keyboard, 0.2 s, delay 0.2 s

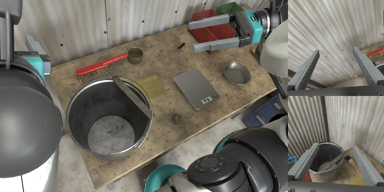R 165 330 376, -94 33 -1, 4 12 99, 80. L -205 244 229, -52 38 76, 84 36 40, 80. Camera 1758, 9 86 51, 99 -11 0

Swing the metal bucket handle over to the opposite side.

L> d14 f13 w8 q1 l2
